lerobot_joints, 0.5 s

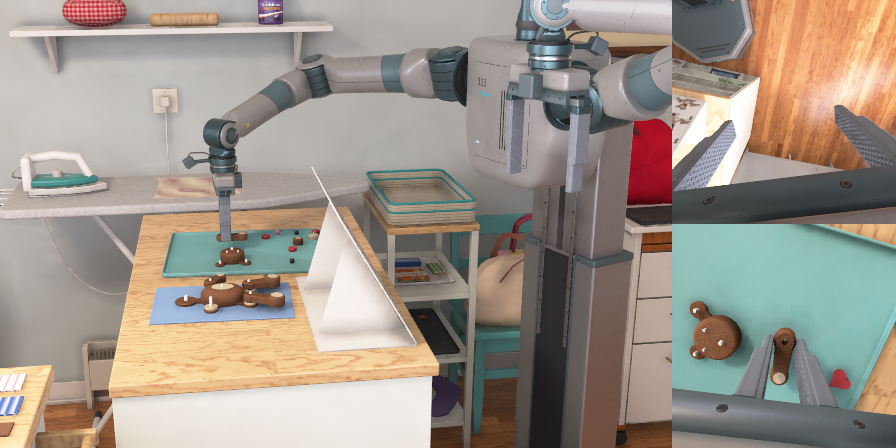R joints 76 73 -95 92 -95 71 38, 532 -563 45, 0 0 -100, -31 -95 0, 28. L joints -5 113 23 120 -62 93 -144, 407 455 398, 0 0 -100, 0 100 0, 128. Torso joints 800. Base. Camera 1360 1517 736, -46 -84 -29, -87 48 -1
{"right_j1.pos": 75.9, "right_j2.pos": 73.4, "right_j3.pos": -95.2, "right_j4.pos": 92.3, "right_j5.pos": -95.1, "right_j6.pos": 71.3, "right_j7.pos": 37.9, "right_grip.pos": 22, "left_j1.pos": -5.0, "left_j2.pos": 112.5, "left_j3.pos": 22.6, "left_j4.pos": 120.1, "left_j5.pos": -62.1, "left_j6.pos": 92.5, "left_j7.pos": -143.7, "left_grip.pos": 100, "t1.pos": 800.1, "forward.pos": 0.0, "left.pos": 0.0, "turn_left.pos": 0.0}

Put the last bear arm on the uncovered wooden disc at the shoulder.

{"right_j1.pos": 82.1, "right_j2.pos": 65.6, "right_j3.pos": -95.7, "right_j4.pos": 96.0, "right_j5.pos": -94.8, "right_j6.pos": 77.3, "right_j7.pos": 63.6, "right_grip.pos": 21, "left_j1.pos": -5.1, "left_j2.pos": 112.6, "left_j3.pos": 22.7, "left_j4.pos": 120.0, "left_j5.pos": -62.1, "left_j6.pos": 92.6, "left_j7.pos": -143.8, "left_grip.pos": 100, "t1.pos": 799.4, "forward.pos": 0.0, "left.pos": 0.1, "turn_left.pos": 0.0}
